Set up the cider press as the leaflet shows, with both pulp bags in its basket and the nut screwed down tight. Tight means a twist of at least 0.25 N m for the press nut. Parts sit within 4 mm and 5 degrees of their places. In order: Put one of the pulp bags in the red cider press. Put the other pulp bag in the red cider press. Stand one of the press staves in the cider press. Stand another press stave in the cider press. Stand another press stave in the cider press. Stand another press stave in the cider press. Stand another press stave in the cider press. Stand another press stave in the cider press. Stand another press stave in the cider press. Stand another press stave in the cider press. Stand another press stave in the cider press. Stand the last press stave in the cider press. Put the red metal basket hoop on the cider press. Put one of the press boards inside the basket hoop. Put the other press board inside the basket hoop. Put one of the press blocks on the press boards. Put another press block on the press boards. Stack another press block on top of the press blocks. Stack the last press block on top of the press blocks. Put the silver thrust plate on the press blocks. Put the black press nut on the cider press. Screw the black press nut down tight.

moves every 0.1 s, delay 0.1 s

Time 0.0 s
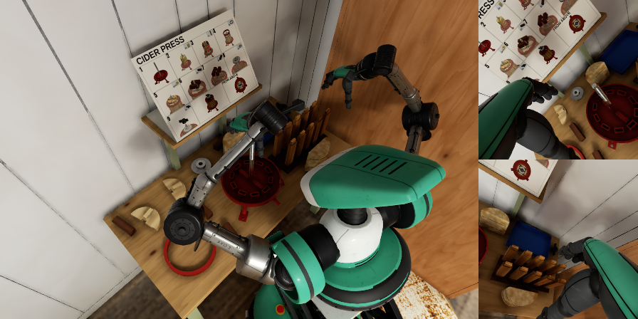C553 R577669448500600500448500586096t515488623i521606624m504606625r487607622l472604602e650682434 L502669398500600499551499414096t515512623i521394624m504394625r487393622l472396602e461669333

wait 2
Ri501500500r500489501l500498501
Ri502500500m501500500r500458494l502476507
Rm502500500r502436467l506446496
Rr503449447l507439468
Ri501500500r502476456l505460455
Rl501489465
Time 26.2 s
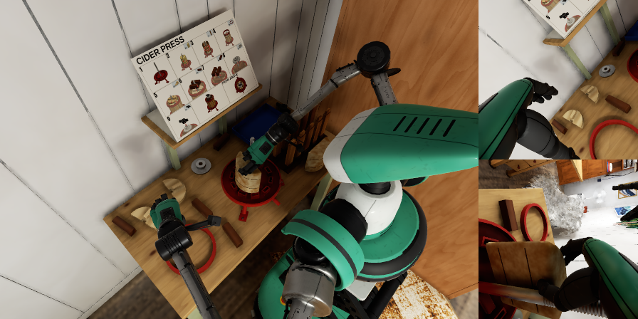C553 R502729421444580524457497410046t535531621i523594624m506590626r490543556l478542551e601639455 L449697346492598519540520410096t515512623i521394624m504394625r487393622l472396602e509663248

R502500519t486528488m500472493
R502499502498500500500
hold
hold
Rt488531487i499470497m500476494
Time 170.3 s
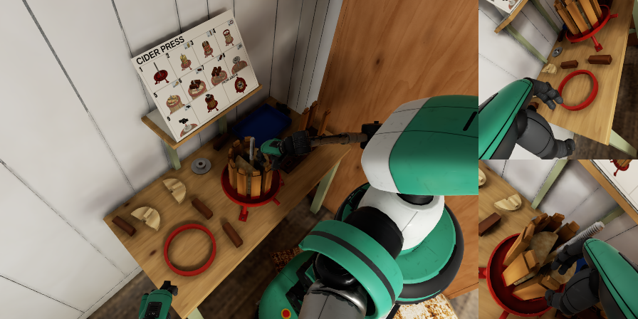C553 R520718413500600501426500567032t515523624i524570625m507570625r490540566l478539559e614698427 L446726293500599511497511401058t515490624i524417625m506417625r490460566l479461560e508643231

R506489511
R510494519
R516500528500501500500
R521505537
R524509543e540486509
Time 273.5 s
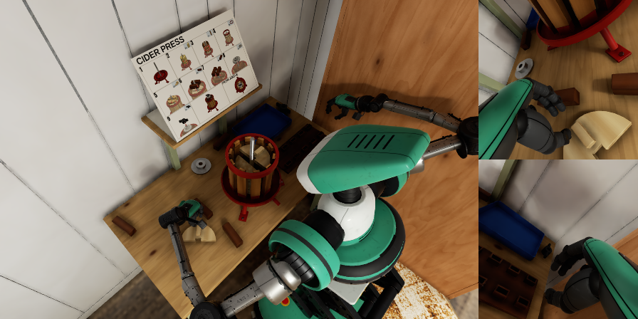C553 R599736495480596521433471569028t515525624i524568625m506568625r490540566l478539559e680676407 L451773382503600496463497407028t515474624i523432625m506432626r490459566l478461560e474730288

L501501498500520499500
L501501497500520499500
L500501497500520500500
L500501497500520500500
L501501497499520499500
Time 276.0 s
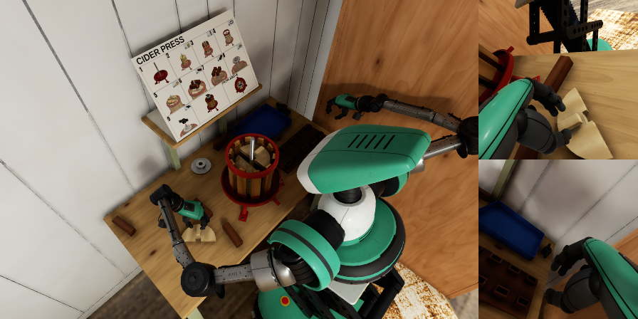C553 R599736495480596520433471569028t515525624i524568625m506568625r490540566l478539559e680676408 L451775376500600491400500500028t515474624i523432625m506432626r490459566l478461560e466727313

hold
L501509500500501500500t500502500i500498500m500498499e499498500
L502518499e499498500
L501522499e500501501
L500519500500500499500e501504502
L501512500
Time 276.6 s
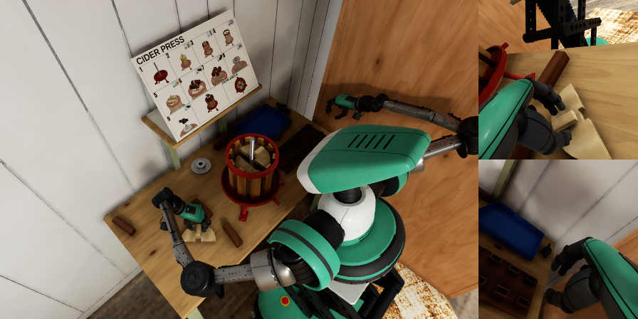C553 R599736495480596521433471569028t515525624i524568625m506568625r490540566l478539559e680676408 L451782376501600491400501501031t515476624i524430625m506430625r490459566l478461560e466727314

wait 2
Lm501500501
Lt500497500i500502500m501501501
Lt500495500i500504500m500504501
L499499500t500495500m500504500
Lt500495500i500504500m500505500
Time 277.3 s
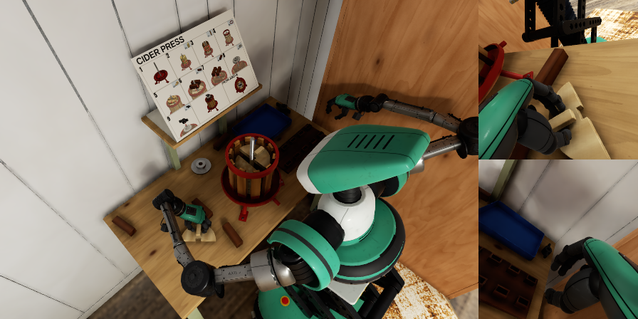C553 R599736495480596521433471569028t515525624i524568625m506568625r490540566l478539559e680676407 L452783376501600491400501501026t515473624i524433625m506432625r490459566l479461560e466727314

Lt500496500i500504500m500505500
Lt500496500i500504500m500505500
Lt500496500i500504500m500499500
Lt500496500i500504500m500498500
Lt500499500i500500499m500501500
Lt500493498i499503499m500506499r500500499l500499499
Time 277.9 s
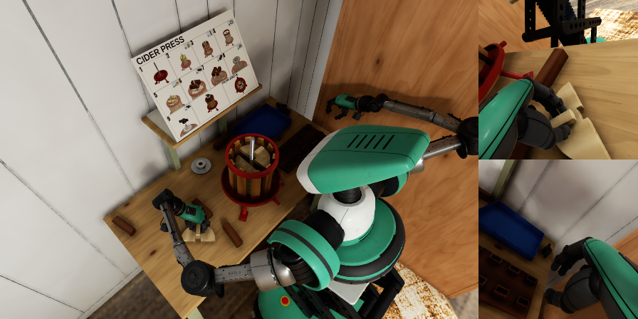C553 R599736495480596521433471569028t515525624i524568625m506568625r490540566l478539559e680676407 L451783376501600491400501501016t515468625i524438626m506436625r490459566l479461560e466727314

Lt501486495i499507498m499509497r500500497l501500497
Lt502482493i499509497m499510496
Lr500500497l501499497
Lt502482494i499509497r500500497l501499497
hold
Lr500500497l500500498
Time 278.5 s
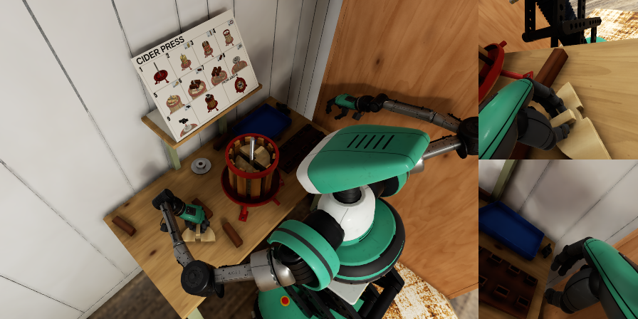C553 R599736495480596521433471569028t515525624i524568625m506568625r490540566l478539559e680676407 L451783376501600491400501501013t515467624i524439625m506439625r490460561l479460555e466727314

L500498500l500500498
L501491499r500499497l500500498
L502482500
L505469501500497500500r500499498l500499498
L511458502500494500500
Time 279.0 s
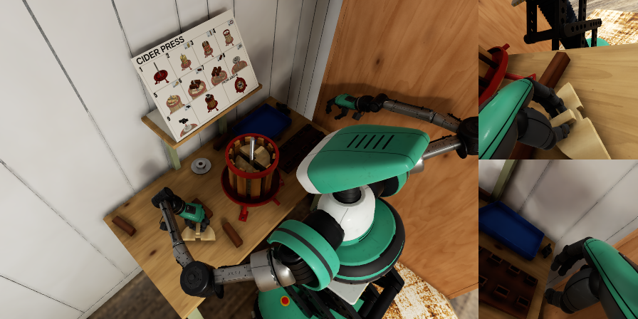C553 R599736495480596521433471569028t515525624i524568625m506568625r490540566l478539559e680676407 L452777376501600491400501499013t515467624i524439625m506439625r490459558l479460552e465726313

L518450503500489500500
L523448503500485500500t501482494r500499499l500499499
L527448504500483499500e499484482
L528449504500481499500e499483482
L528451505500480499500e500484483
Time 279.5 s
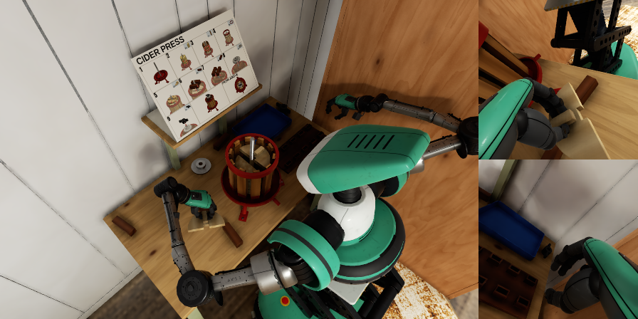C553 R599736495480596521433471569028t515525624i524568625m506568625r490540566l478539559e680676407 L464751378502600492403500474013t515467624i524439625m506439625r490458556l478458551e465718304

L527454504500480499500
L525454504500480499500
L523457504500479499500
L521460504500479499500
L520463504501480499500
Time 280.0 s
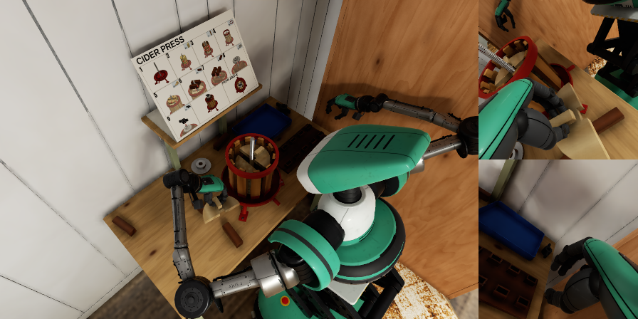C553 R599736495480596521433471569028t515525624i524568625m506568625r490540566l478539559e680676408 L476729381505600493419500442013t515467624i524439625m506439625r490458556l478458551e465712298

L518466504501480499500
L517469505500480499500
L515472506500480500500
L514475508500480500500
L513478509500480500500
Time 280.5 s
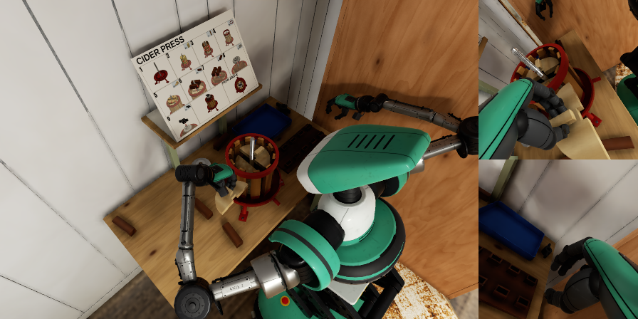C553 R599736495480596521433471569028t515525624i524568625m506568625r490540566l478539559e680676408 L484714384507600495444500417013t515467624i524439625m506439625r490458556l478458551e465707296

L512481509501480499500
L510485510501480499500e499491501
L509487511500479500500e498491503
L508490513500480500500e498490507
L508492514500480500500e497493509
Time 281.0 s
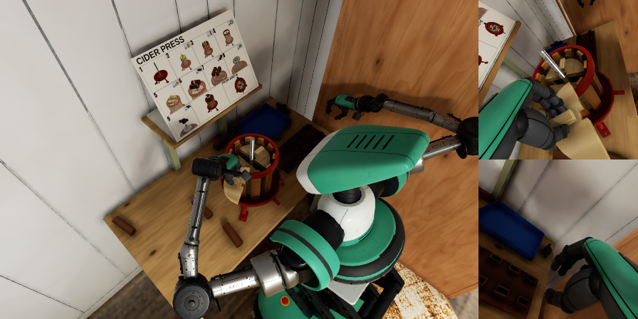C553 R599736495480596521433471569028t515525624i524568625m506568625r490540566l478539559e680676407 L490706390508600498477500403013t515467624i524439625m506439625r490458556l478458551e464702298

L507495514500480500500
L506497515500480500500
L505497516501480500500
L505499517501480500500
L505500517500480500500
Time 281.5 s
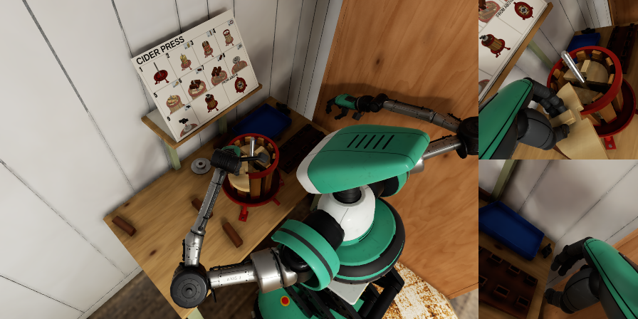C553 R599736495480596521433471569028t515525624i524568625m506568625r490540566l478539559e680676407 L493705398508600502515501401013t515467624i524439625m506439625r490458556l478458551e462699305

L505502517500479500500
L504503518500479500500
L504504519501480500500
L503505519500480500500
L503506519500480500500
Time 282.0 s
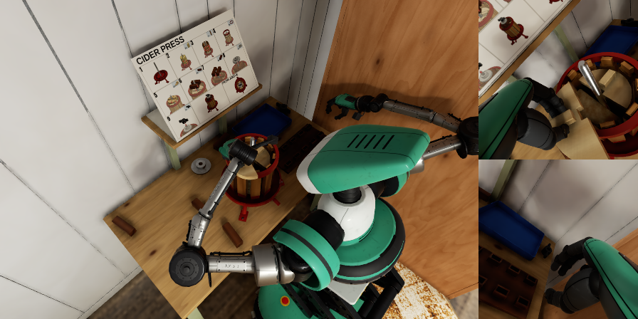C553 R599736495480596521433471569028t515525624i524568625m506568625r490540566l478539559e680676407 L494707408508600504549500413013t515467624i524439625m506439625r490458556l478458551e461696318

L503506520500480500500
L503506519500482500500
L503505516500485500500
L502504511500488501500
L501502506
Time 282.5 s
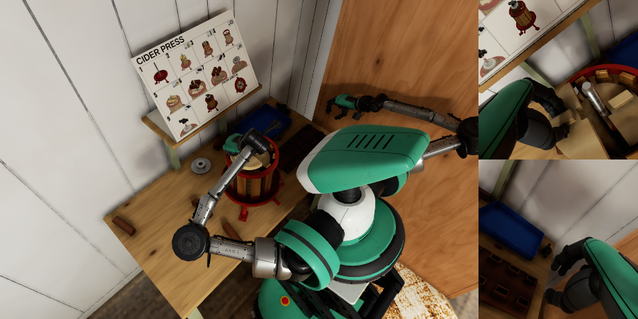C553 R599736495480596521433471569028t515525624i524568625m506568625r490540566l478539559e680676407 L495710416506600506571500429013t515467624i524439625m506439625r490458556l478458551e462693332

L501500502501498500500t502482494i498510497r499499499
hold
hold
L506505507499500501500e502496508
L512513513498500502500
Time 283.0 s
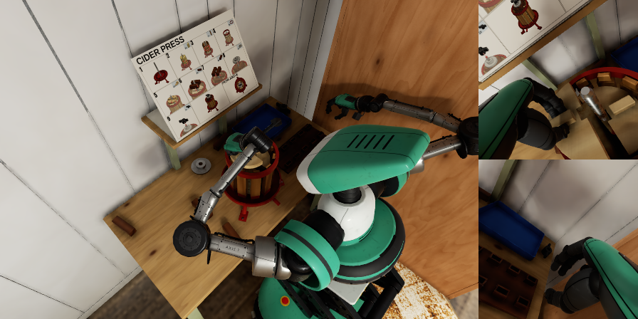C553 R599736494480596521433471569028t515525624i524568625m506568625r490540566l478539559e680676407 L496711417506600507571501430013t515467624i524439625m506439625r490457556l478458551e463693333

L511523511
L505529505
L500530500
L499526499
L500516499
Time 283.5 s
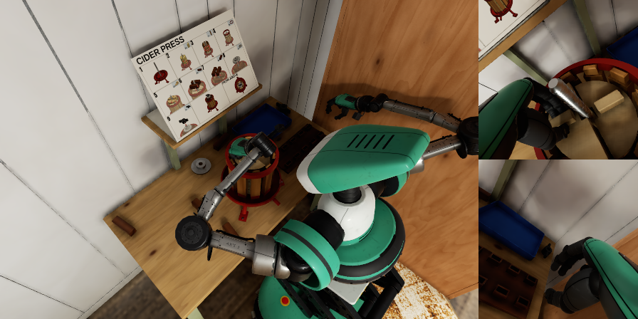C553 R599736495480596521433471569028t515525624i524568625m506568625r490540566l478539559e680676407 L499724420504600505571500430013t515467624i524439625m506439625r490457556l478458551e463698336

hold
hold
hold
hold
L500500500501500499500
L500501500
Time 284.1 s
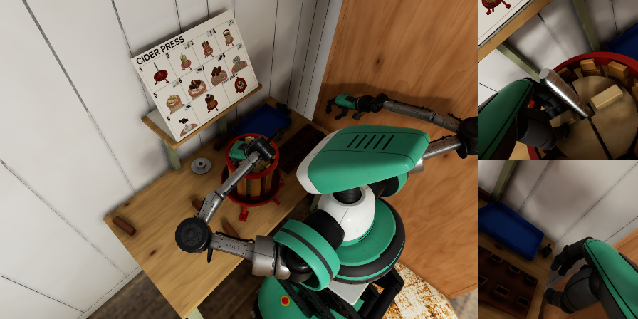C553 R599736495480596521433471569028t515525624i524568625m506568625r490540566l478539559e680676407 L499726420505600506571501430013t515467624i524439625m506439625r490457556l478458551e463699335

L500503500
L500504500
L500505500
L501505500
L500499500
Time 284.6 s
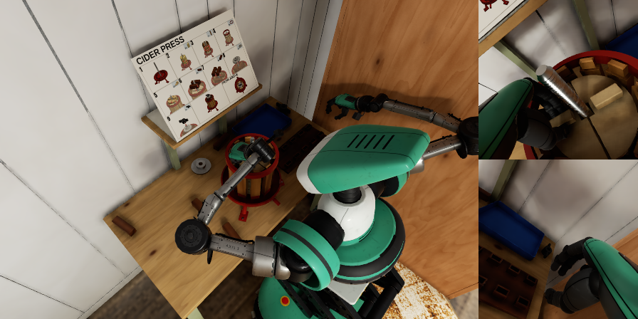C553 R599736495480596521433471569028t515525624i524568625m506568625r490540566l478539559e680676407 L499727420505600506571501430013t515467624i524439625m506439625r490457556l478458551e463700335

L500499500
hold
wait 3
Lt502483494m500508497
L501500499t501492498i499504499m500504499
Lt500501500i500499500m499500500
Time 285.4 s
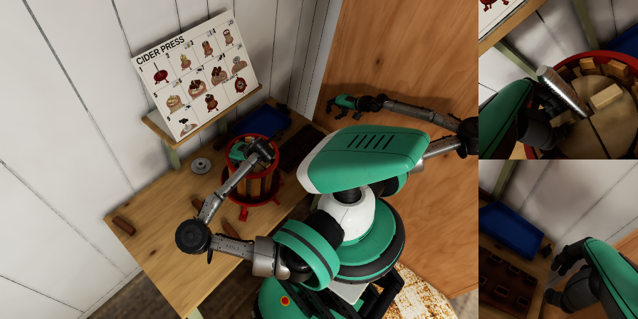C553 R599736495480596521433471569028t515525624i524568625m506568625r490540566l478539559e680676407 L499727420505600506571501430013t515467624i523439625m506439625r490457556l478458551e463700335

Lm500499500
L500500500t500502500i500499500m500498500
Lt500502500i500498500m500498500
Lt500503500i500497500m500497500
Lt500505500i500495500m500494500r500501502l500501501
Lm501493500r500502506l501502505
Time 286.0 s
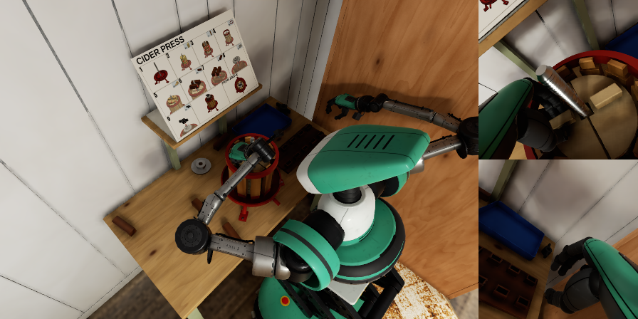C553 R599736495480596521433471569028t515525624i524568625m506568625r490540566l478539559e680676407 L499727420505600506571501430021t515471624i524435625m506435625r490457556l478458551e463700335

Lm501494500r500501505l500501504
Lm500498500r500501503l501501506
L500498500m500501500r501502504
L500495500l501501504
L500491500m500502500r500501503l500500502
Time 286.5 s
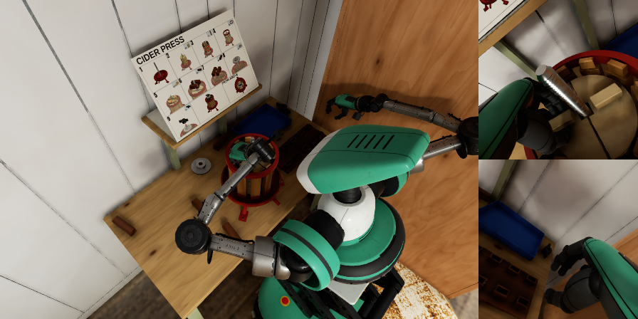C553 R599736495480596521433471569028t515525624i524568625m506568625r490540566l478539559e680676407 L499727420505600506571501430028t515474624i524432625m506430625r490460563l479461558e463700335

L500488499
L499484498500501500500r500499501l500500501
L498479496500502500500r500499501
L494478491501506500500r500499501
L489480484501511500500
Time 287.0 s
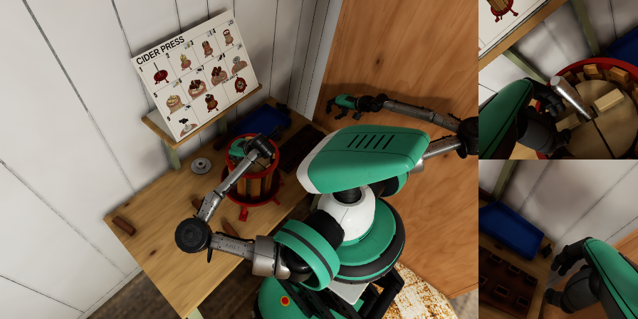C553 R599736495480596520433471569028t515525624i524568625m506568625r490540566l478539559e680676407 L498718418505600506569501427028t515474624i524432625m506432625r490460565l479461560e462697333

L484486477501515500500
L481491474501518501500
L481496473501520501500
L482499473500520500500e503506451
L483504474500520500500
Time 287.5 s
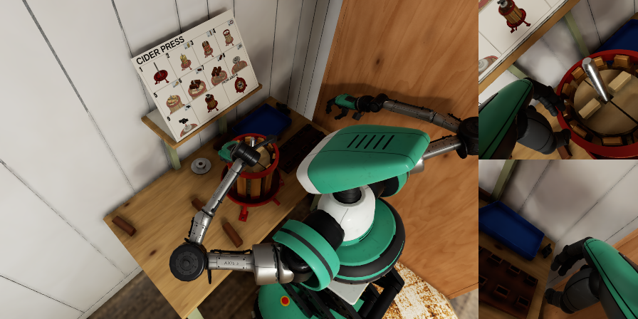C553 R599736495480596520433471569028t515525624i524568625m506568625r490540566l478539559e680676407 L490714407506600506546503411028t515474624i524432625m506432625r490460566l479461560e461700311

L484508476501520500500
L486513478501520500500
L487517480501519500500
L490522482500520500500
L492527483500520500500
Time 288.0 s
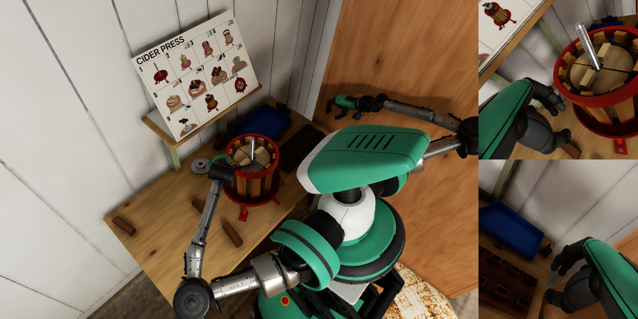C553 R599736495480596520433471569028t515525624i524568625m506568625r490540566l478539559e680676408 L483721395508600505509504401028t515474624i524432625m506432625r490460566l479461560e467703291

L494531486500520501500
L495534487501520501500
L497537489501520500500
L498538489500520500500
L500538490500520500500
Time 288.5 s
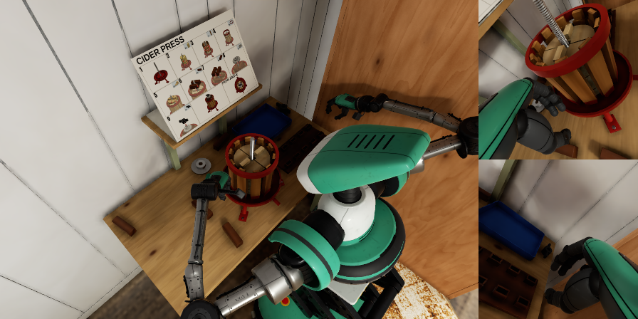C553 R599736495480596521433471569028t515525624i524568625m506568625r490540566l478539559e680676407 L481737389509600503478505403028t515474624i524432625m506432625r490460566l479461560e471706282

L500538490501520500500
L500537491501520500500
L501536491501520501500
L501536491500520501500
L501536490500520500500e497508507
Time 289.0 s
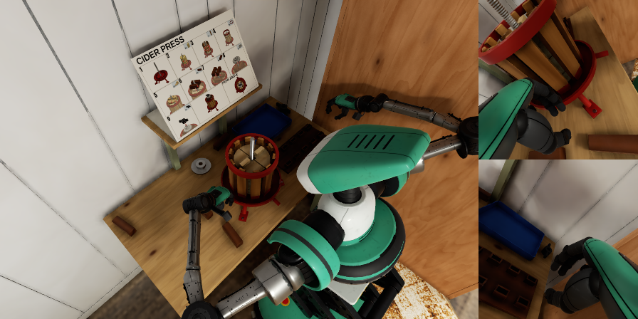C553 R599736495480596521433471569028t515525624i524568625m506568625r490540566l478539559e680676407 L481758383509600501442506418028t515474624i524432625m506432625r490460566l479461560e471711283

L501535491501519500500
L501534491501518500500
L501530491500516500500
L501524493500513500500
L500515496500509500500
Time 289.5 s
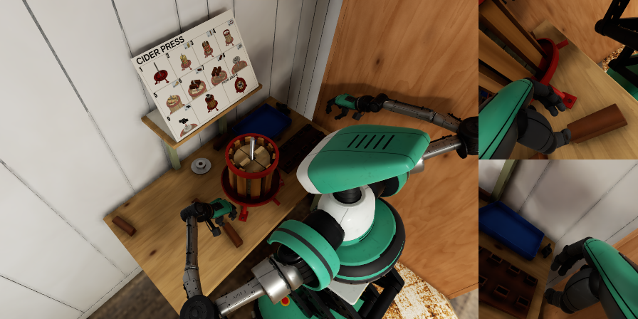C553 R599736495480596521433471569028t515525624i524568625m506568625r490540566l478539559e680676407 L482772379510599499422507437028t515474624i524432625m506432625r490460566l479461560e470716287

hold
hold
L500499500
Lt500501500
L500505499t500506500i500494500m500494500
L500513499500499501500t500509500i500491500m500491500
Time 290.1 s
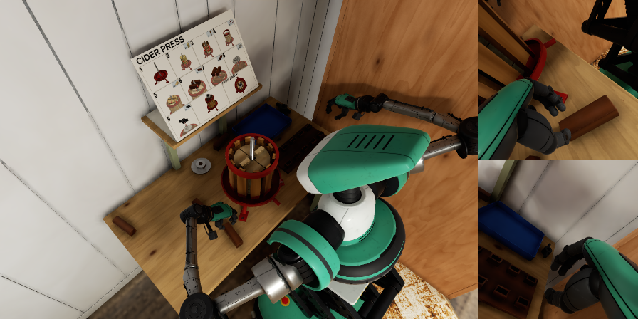C553 R599736495480596521433471569028t515525624i524568625m506568625r490540566l478539559e680676407 L482775378510599498419507442028t515475624i524432625m506432625r490460566l479461560e470717288

L500519499
L500519499
L500514499
hold
hold
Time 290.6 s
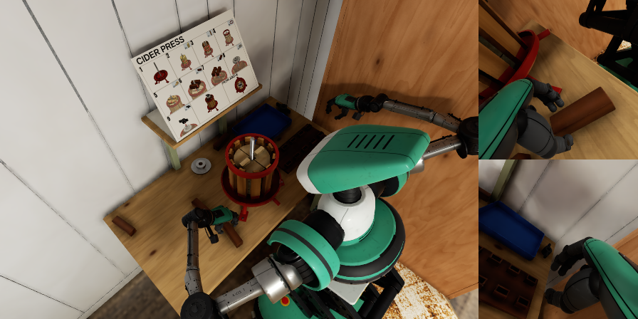C553 R599736495480596521433471569028t515525624i524568625m506568625r490540566l478539559e680676407 L482783378509600498419507441045t515483624i524423625m506423625r490460566l479461560e470719288

hold
L500500500t500495500i500503500m500503500
Lt500494500i500505500m500505500
Lt500494500i500505500
Lt500495500i500505500m500505500
Lt500496500i500505500m500505500
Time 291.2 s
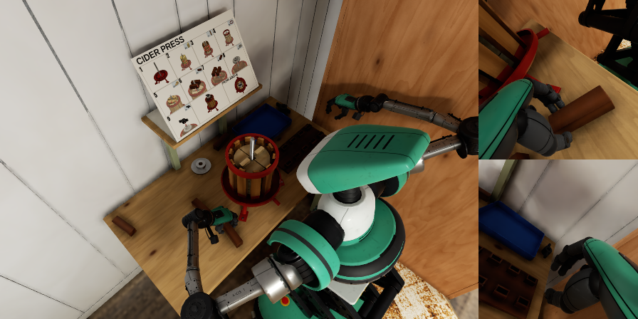C553 R599736495480596521433471569028t515525624i524568625m506568625r490540566l478539559e680676407 L482783378509600498419507441035t515477624i524428625m506427625r490460566l479461560e470719288

Lt500496500i500505500m500505500
Lt500499500i500503500m500505500
Lt500496499m500501499
Lt501488497i499505498m500504498r500500498l500500498
Lt502481495i499508498m500507497r500500497l501500497
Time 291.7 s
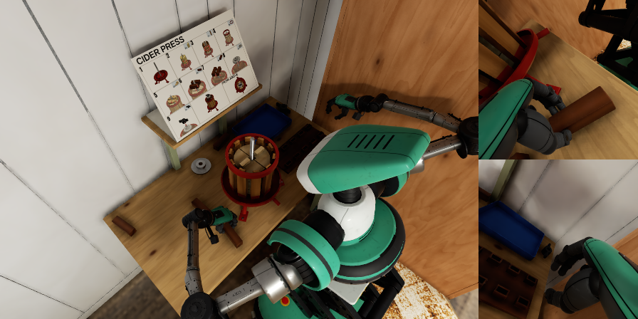C553 R599736495480596521433471569028t515525624i524568625m506568625r490540566l478539559e680676407 L482783378509600498419507441029t515475624i524431626m506431625r490460565l478461560e470719288

Li499509498
Lt502482495m499509497r500500497l501499497
Li499510497r500500497
Ll500500498
Lr500500497l500500498
L501498500
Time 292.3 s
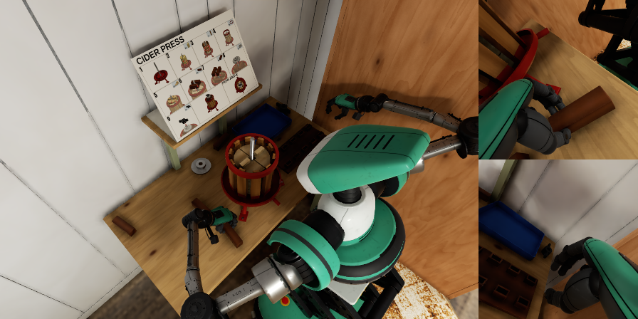C553 R599736495480596521433471569028t515525624i524568625m506568625r490540566l478539559e680676407 L482783378509600498419507441027t515474624i524432625m506432625r490460560l479460555e470719288

L501490500i499509498r500499497l500499498
L500480500500499500500
L500468500500497500500t501482495l500499498
L500457500500494500500r499499499l500499498
L500449500500490500500
